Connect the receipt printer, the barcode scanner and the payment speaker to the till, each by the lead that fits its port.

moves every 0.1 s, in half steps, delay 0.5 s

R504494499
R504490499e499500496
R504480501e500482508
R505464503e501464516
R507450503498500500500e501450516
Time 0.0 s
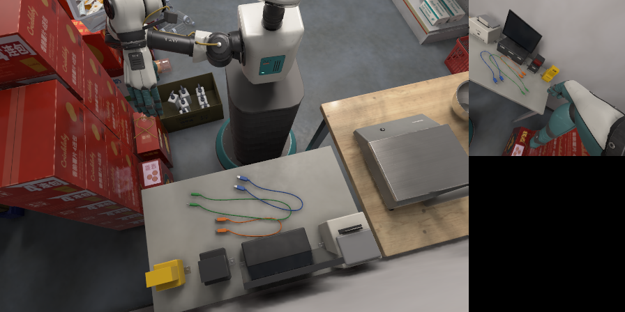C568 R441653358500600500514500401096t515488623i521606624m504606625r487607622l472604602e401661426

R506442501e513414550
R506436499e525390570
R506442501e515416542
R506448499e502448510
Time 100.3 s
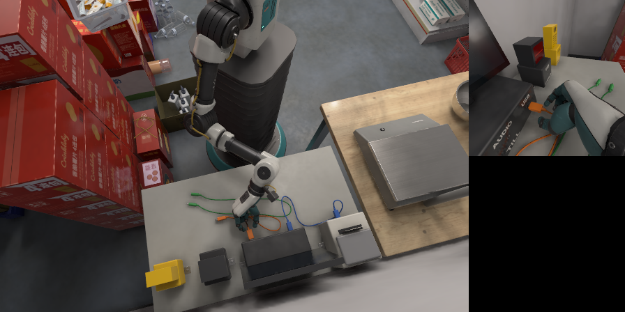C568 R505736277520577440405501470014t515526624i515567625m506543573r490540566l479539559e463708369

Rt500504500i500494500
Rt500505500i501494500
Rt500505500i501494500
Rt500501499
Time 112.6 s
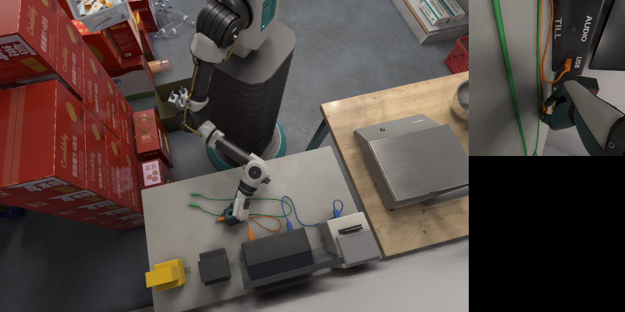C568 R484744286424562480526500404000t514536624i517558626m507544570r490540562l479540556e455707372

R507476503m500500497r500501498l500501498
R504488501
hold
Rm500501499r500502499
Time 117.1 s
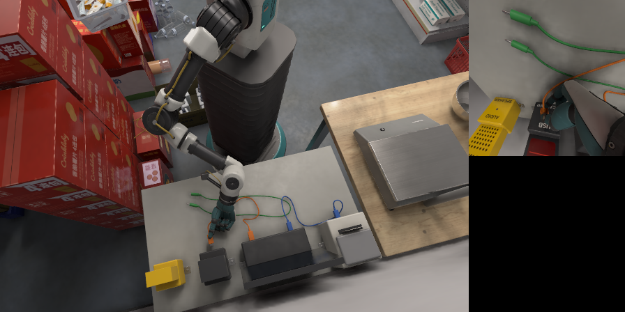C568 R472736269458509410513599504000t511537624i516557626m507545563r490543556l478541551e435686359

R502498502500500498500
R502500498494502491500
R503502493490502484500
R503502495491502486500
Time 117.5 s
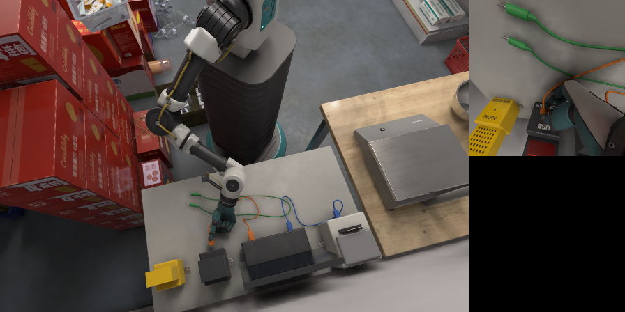C568 R472736269458509410513599504000t512536624i516557626m507545563r490543556l478541551e436687360

R502498498494500491500
hold
R502498502
hold
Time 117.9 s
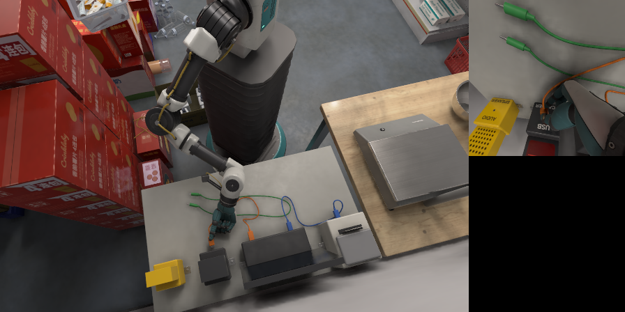C568 R472737268458509410517599502000t512536624i516557626m507545563r490543556l478541551e435687360

hold
R502496498500500502500
R501496496501500504500
R501496496501500504500
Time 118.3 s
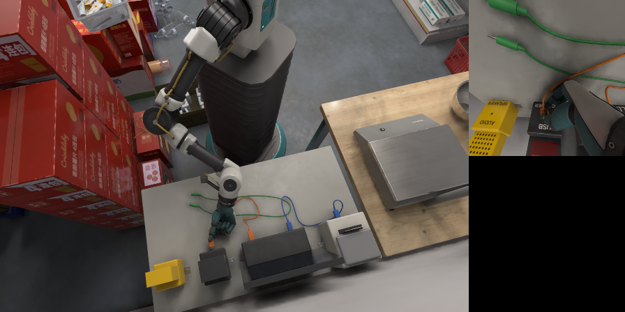C568 R472737267458508410523597498000t512536624i516557626m507545563r490543556l478541551e435686360

R503496495
R505496495
R507496492
R507496492
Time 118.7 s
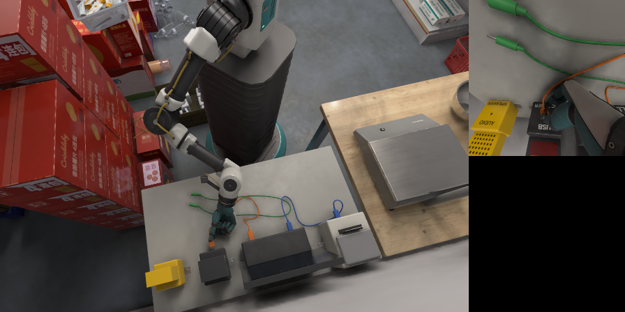C568 R473737267458508410522598498000t512536624i516557626m507545563r490543556l478541551e435687360

R508494490t507526490i504476490
hold
hold
Ri503475488
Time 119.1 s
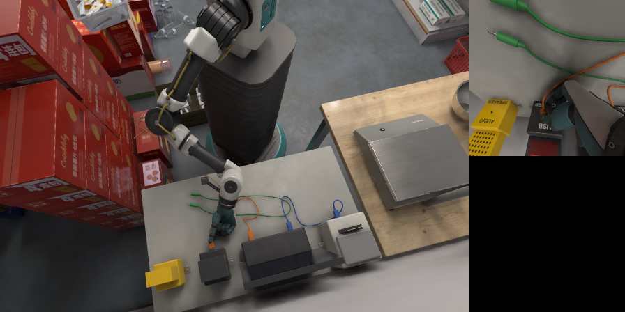C568 R473737266458508410521598499000t512536624i516556626m507545563r490543556l478541551e436688360

hold
Rt506529487i504471485
R504494491t507534483i507467482
R508492488t507535482i507467481
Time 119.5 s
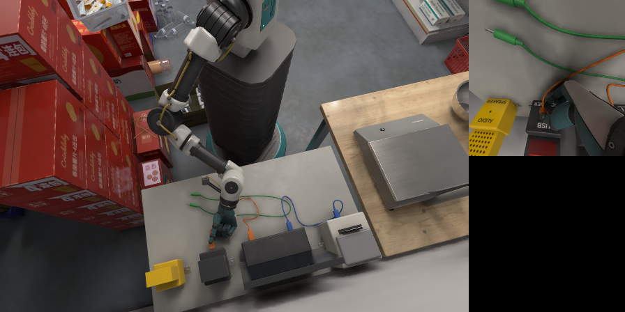C568 R473737266457508410521598499000t514537624i518557626m507545563r490543556l478541551e437688360

R509492486
R509490484i507466481
R511490483
R510490481
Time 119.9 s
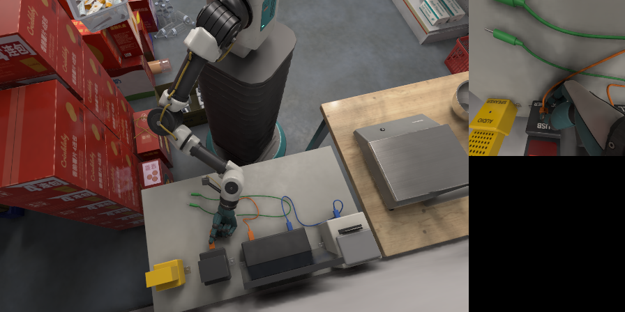C568 R473737266457508410521598499000t514537624i516557626m507545563r490543556l478541551e438689360

R510490479
R510490479
hold
hold
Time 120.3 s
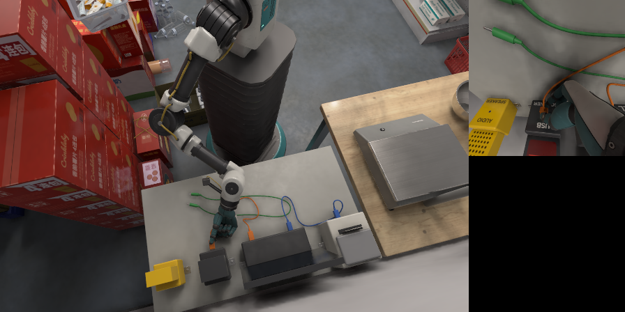C568 R474737265457508410521598499000t514537624i516557626m507545563r490543556l478541551e439690360

R510490479
R510488478
hold
R508488478
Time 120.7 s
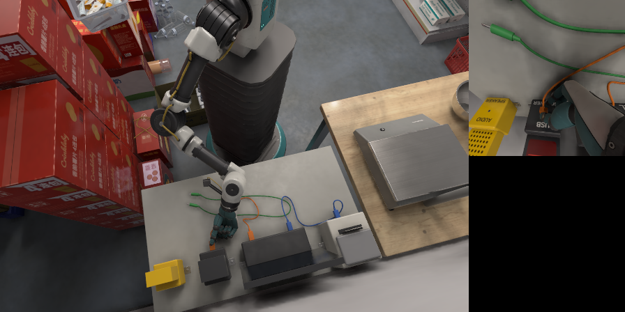C568 R474737264457509410521598499000t514537624i517557626m507545563r490543556l478541551e440690359

hold
R506488480
R505490487
R503494495
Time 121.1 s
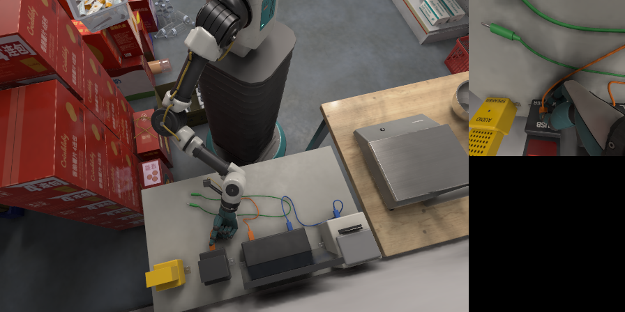C568 R474737264456509410521598500000t515537624i517557626m507545563r490543556l478541551e440691359

R500496500
R499498504
R499498504
hold
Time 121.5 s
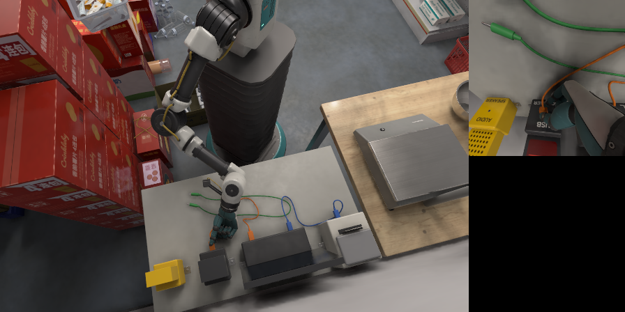C568 R474737264457509410521598500000t515537624i517557626m507545563r490543556l478541551e440690359

hold
Rt503519493i503482492
Rt501500500i500499500
Rt500498500i500502500
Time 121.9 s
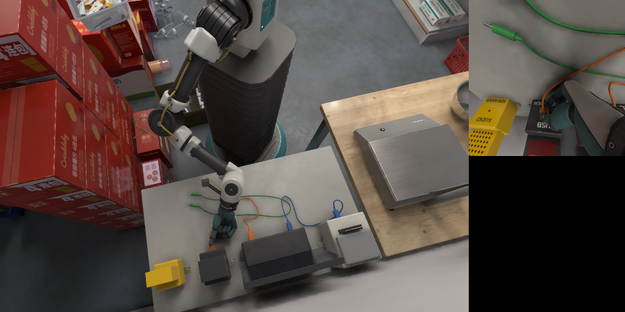C568 R473737264458508410521598499000t513537624i516557626m507545563r490543556l478541551e438688359

Rt501496500i500504500
Rt502492499i500508499m500500502r500499502l500499501
Rt502493500m500497504r500497503l501497503
Rt501496500i499504500m500499507r500498506l500498505
Rt501500500m500500506r500499504l500499503
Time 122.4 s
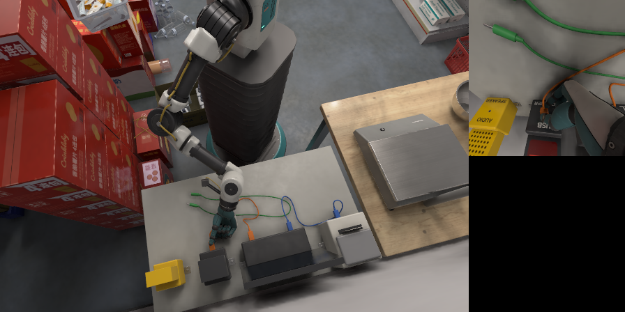C568 R473737264458508410521598499002t512535624i516559626m507545563r490543556l478541551e437688359

R508496507t501499500i500501500m500501505r500500503l500500502
R514498519t501499500m499500505r500500502l501500502
R521486532m499500502r500500502
R523460542m500500502r500500502l500500502
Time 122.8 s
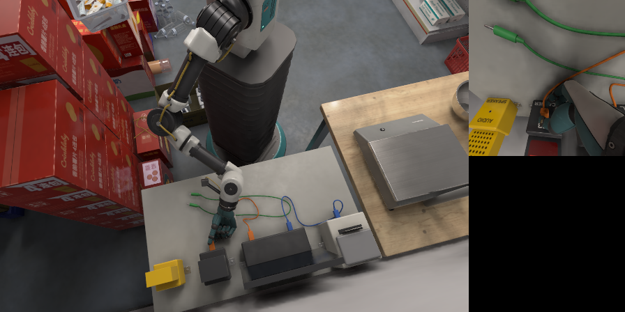C568 R473737265458508410521598499012t514527624i516566625m507543567r490540560l479539554e437688359

R524436546500502498500r500500502l500500502
R523428548497508495500
R519438539494516489500r500500501l500500501
R511462524490522484500
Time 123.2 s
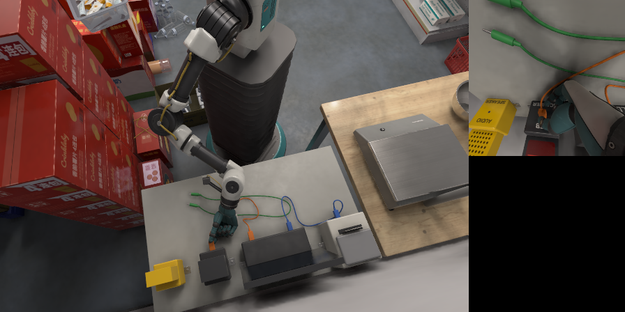C568 R475737268458508410521598499013t515527624i516567625m506543573r490540563l479539557e437689361

R504482509490526480500
R500496502489526478500
R499502496489526478500
R499506494489526478500
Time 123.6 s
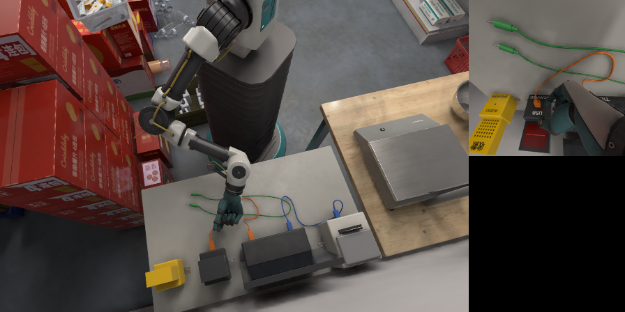C568 R479724277454508412525597495013t515527624i516567625m507543574r490540565l479539559e432680356

R499508494488526480500
R496508493488524482500
R497508495491518486500
hold
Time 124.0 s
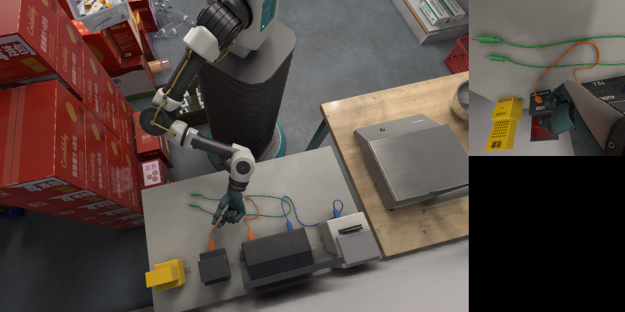C568 R479723278440510421538591483013t515527624i516567625m507543574r490540566l478539559e434683357

hold
hold
B500500495
B500500482
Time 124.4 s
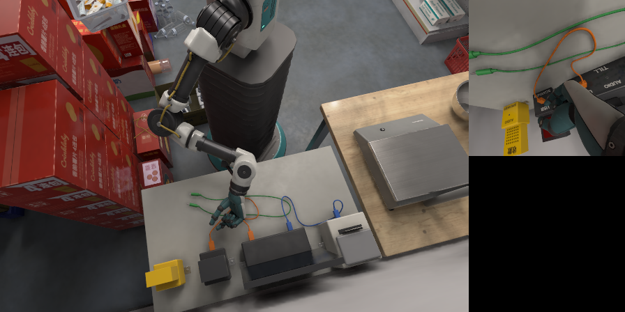C568 R477725277429513431545584469013t515527624i516567625m507543574r490540566l478539559e438689359

B501501465
B501501449
B502501439
B502501436
B501502441
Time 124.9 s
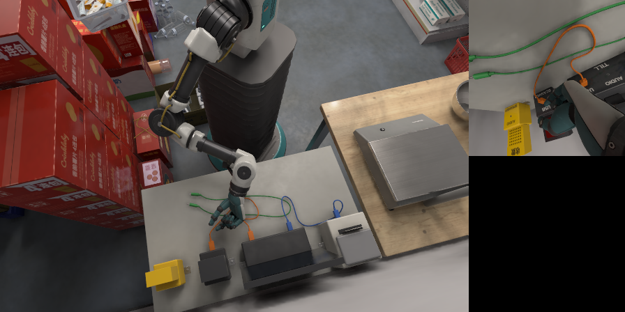C568 R476725277428513432545583468013t515527624i516567625m507543574r490540566l478539559e437689361

B501501452
B501501467
hold
hold
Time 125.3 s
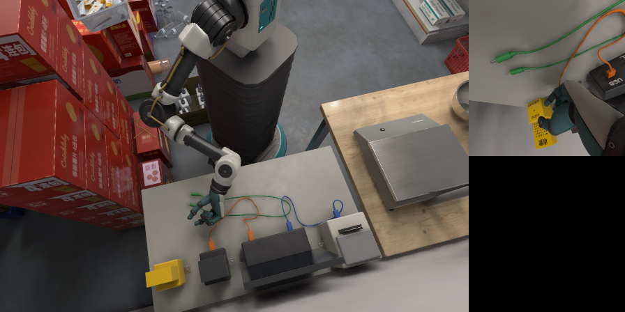C568 R451725284418513444540583461013t515527624i516567625m507543574r490540566l478539559e425689374

hold
Rt500499501i499501501 B500500499
Rt500491502i499511502
Rt500477502i499524501
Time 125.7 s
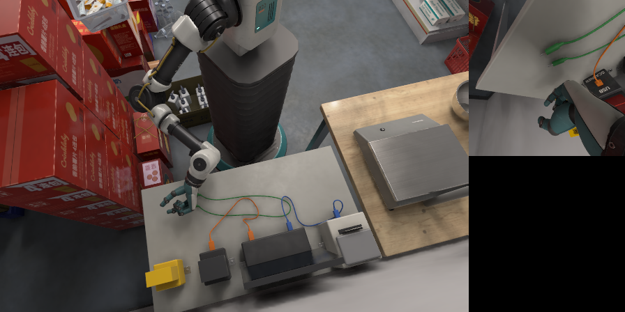C568 R433725293412513455535583456013t515527624i516567625m507543574r490540566l478539559e419689383

Rt500468499i500532498
Rt500471497i501526496
hold
hold
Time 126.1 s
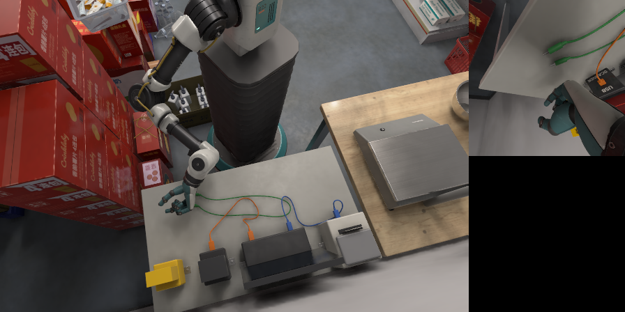C568 R433725293412513455535583457015t515526625i515569626m507543574r490540566l478539559e419689383

Ri500503499
hold
Rt500504501i500498501
R508498500494506493500t500516501i499488501
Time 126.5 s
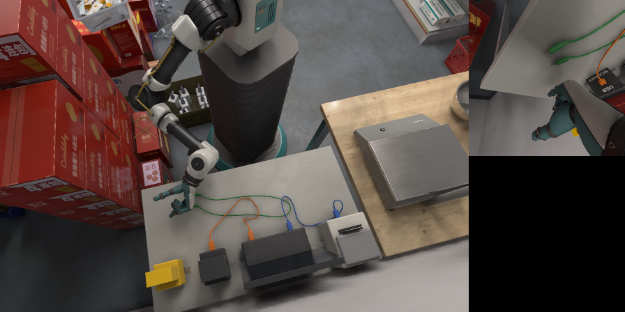C568 R433725293412513455535583456067t515491624i515603625m507543574r490540566l478539559e419689383

R518496500486516484500t500516500
R525496501483522479500t500512496i500488496
R527496500481524479500t500509490i500489488
R527496500481524477500t501511484i501488483
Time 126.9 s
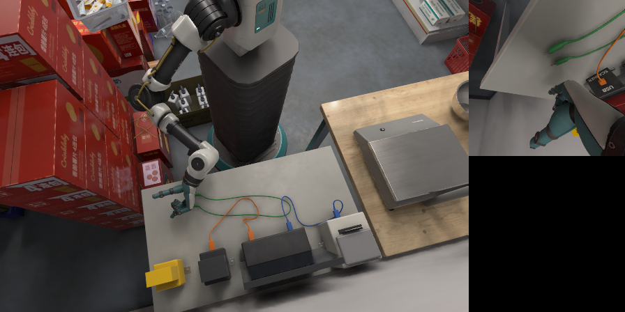C568 R433725293412513455535583456071t515488623i515605624m507543574r490540566l478539559e419689383

R527496500481524477500t501510487i501490487
R527496500481524477500t501512492i502490494
R527498500481526479500t501510497i502490499
R527496500481526479500t500505499i500495500
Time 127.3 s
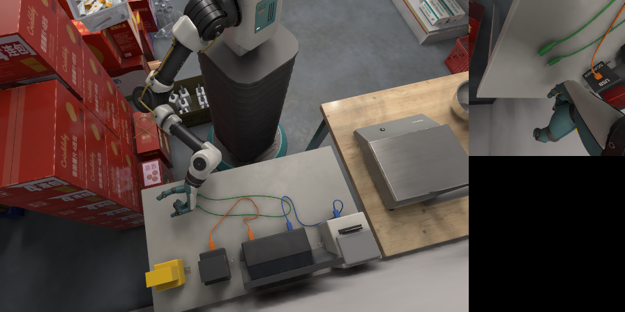C568 R435725293409518462538576447047t515505623i515590625m507543574r490540566l478539559e422692383

R527496500481526479500t500501500i500496500
R527496500481526479500
R527496500481526479500t500501500
R525498503481526479500t500503500
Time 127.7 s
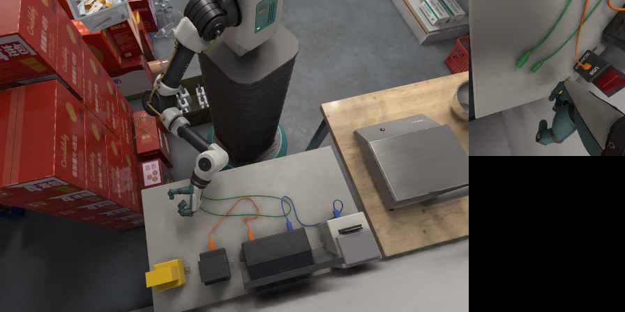C568 R441726294408531477538559429022t517521607i517573608m507543574r490540566l478539559e430699382

R525498501482526481500t500503499i500496499
R525498501482526481500t501500500i500499500
R527496500481526479500t501500500i500501500
R527498502481526479500t500501500
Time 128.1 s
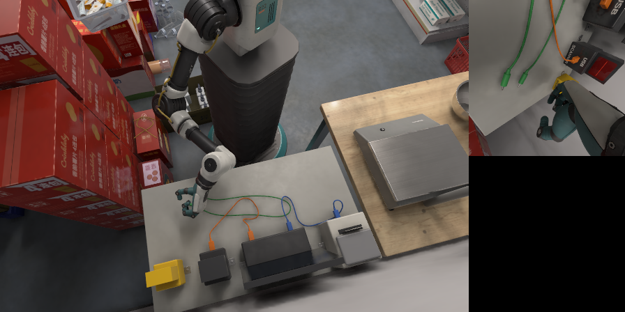C568 R446726294410541488532546417017t517524607i517568608m507543574r490540566l478539559e436702382

R525498503482528481500
R525500503482528481500
R525502501482528481500
R523504501482528481500
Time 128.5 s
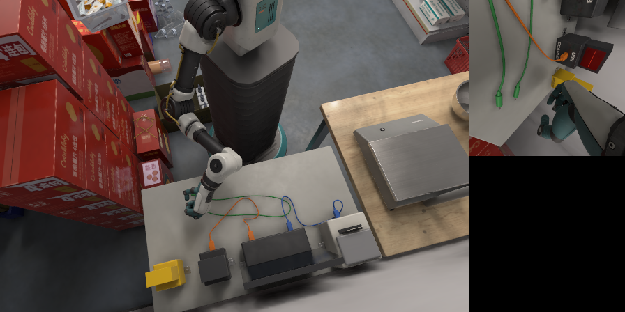C568 R451726294415553499520530407013t517526606i518565607m507543574r490540566l478539559e442705381

R521508504482528481500
R515518505484526483500
R509528504487522486500
R501532504490514492500
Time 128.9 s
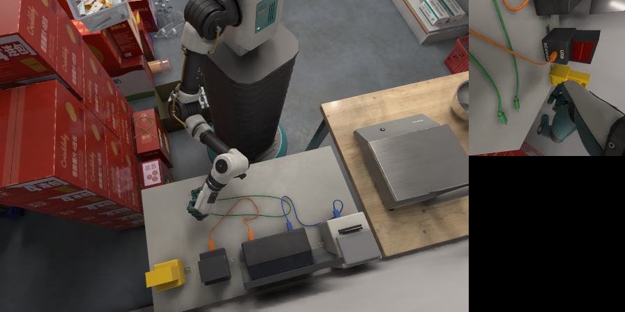C568 R457728295426566507502514401013t517527606i517567608m507543574r490540566l478539559e450708379

R495528503495506497500
R491524504
R493516504
R495512503500500500500
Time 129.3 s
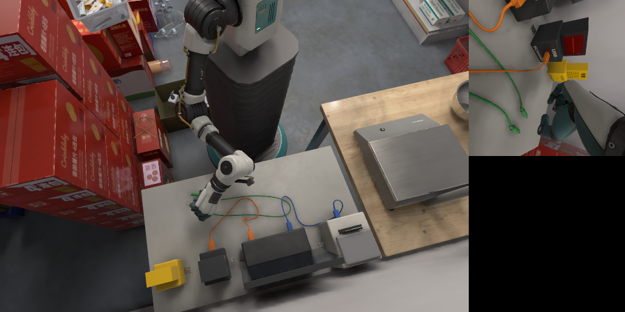C568 R461731296437577512484503401013t517527606i517567608m507543574r490540566l478539559e455709380

R497508503
R498504502
hold
hold
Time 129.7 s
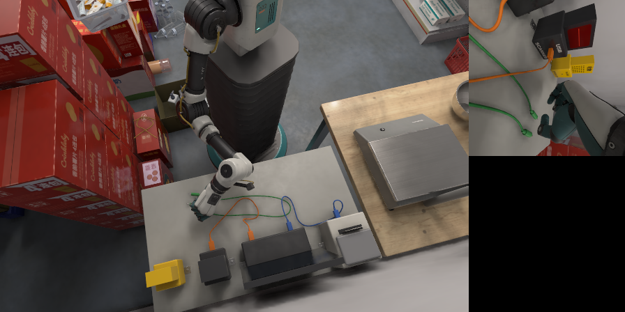C568 R460737296439579513479500402013t517527606i517567608m507543574r490540566l478539559e454710382

R493508504
R485522507
R479528509500498498500
R479526507
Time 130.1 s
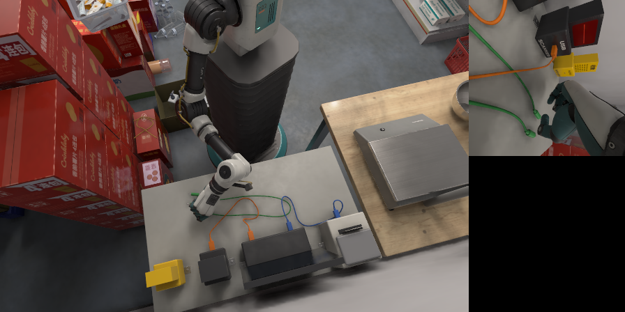C568 R459740296440579513479500402013t517527606i517567608m507543574r490540566l478539559e453710382

R483522506
R489518504
R493510504
R495508503
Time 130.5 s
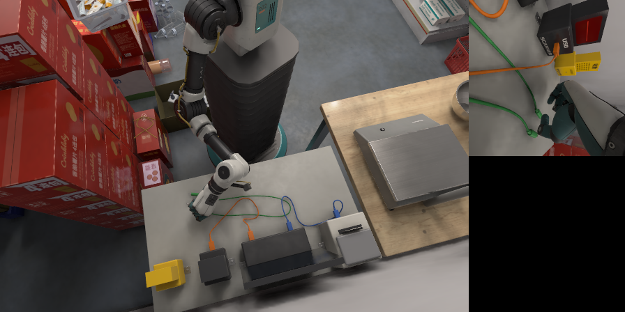C568 R457743297440579513479500402013t517527606i517567608m507543574r490540566l478539559e450710384

hold
Rt501499500
hold
Rt501505501i501496501
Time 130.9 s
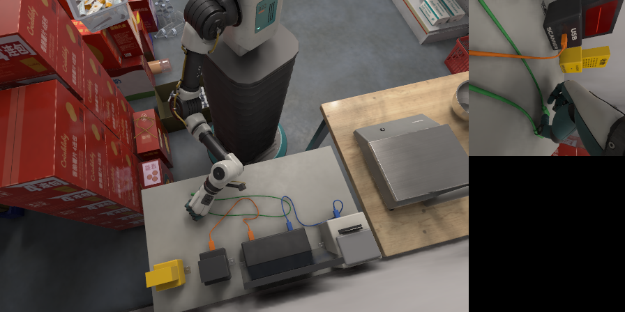C568 R453747298440579512480500402013t516527606i517567608m507543574r490540566l478539559e448709385

Rt500505501i500496501
Ri500495500
Ri500495500
Rt501501500i501495500
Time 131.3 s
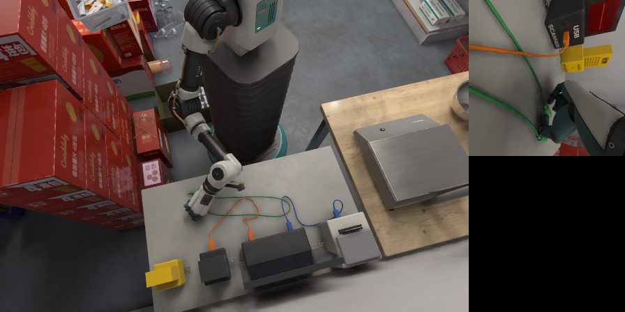C568 R453748298440579512480500402013t517527606i517567607m507543574r490540566l478539559e447709386

Rt501498500i501495501
Rt501496500i501495501
Rt500497500i500495500
Ri500495500
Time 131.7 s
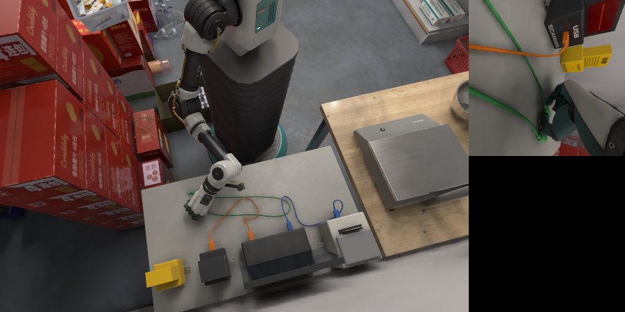C568 R453748298440579512480500402006t517531607i518563608m507543574r490540566l478539559e447709386

Ri501495500
Rt500502499i500499499
Rt500505498i500498498m500500498r500501498l501501499
Rt501507497i501496497m500500497r500500497l501501497
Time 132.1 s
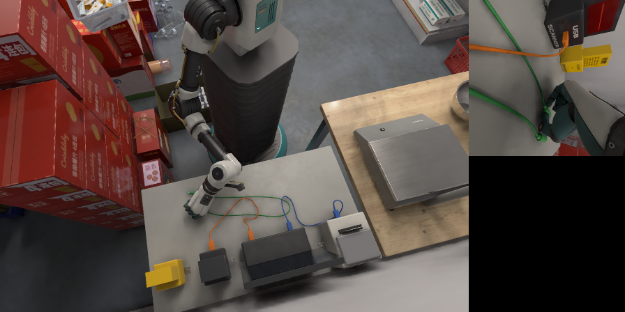C568 R452748298440579512480500402006t518529607i519557608m507543574r490540566l478539559e447709386

Rm500500497
R502494502t500504498m500500497r500500497l500500498
R504484499m500500497r500500497l500500498
R508470498t500501498m500500497l500500498
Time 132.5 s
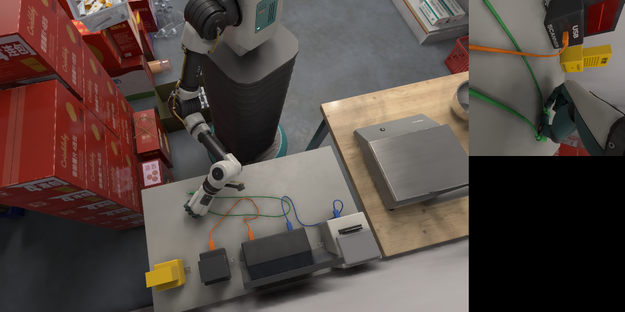C568 R452748298440579512480500402004t517530606i519554607m507543574r490540565l478539559e447709386

R514458497t499499499i500496498m500500497r499500497l500501498
R514454499m500500497r499501498l500501498
R514456499m500501498
R510468500m500501500r500501500
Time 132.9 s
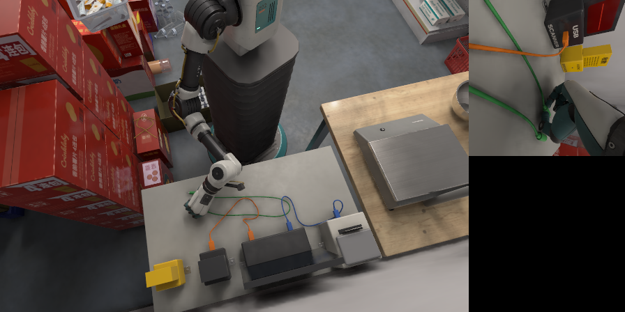C568 R453748298440579512480500402001t518533607i519556608m507543570r491540562l479540556e447709386

Rl501500501
R502492502
hold
hold
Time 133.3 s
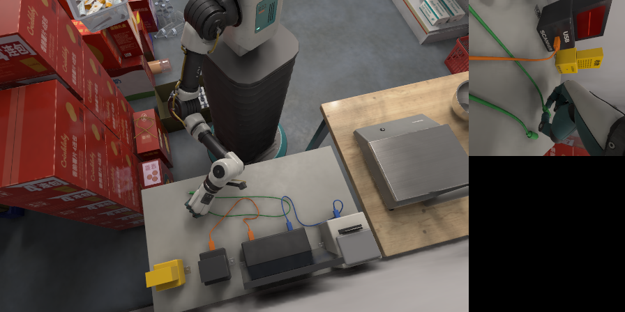C568 R454741297440579512480500402003t517531606i519555608m507543566r490540559l478541553e447708384

R495496495507488505500i501496498m500500501r500500501
R490494490512476510500t500505498i501494497r500501500
R487492486517470513500t501507497i502492495m500500499r500501498l500500499
R487492488517468513500m500500497l500500498
